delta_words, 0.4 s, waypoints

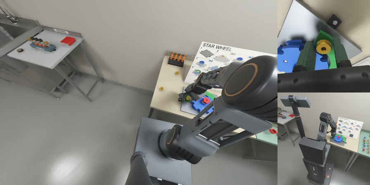R 341 574 290, 0 100 0, -51 0 86, 37. Base. Head 12 60. Camera 638, 0 87 50, 100 0 0

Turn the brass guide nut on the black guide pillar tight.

R right 0 ccw 12 close 37 B500500500
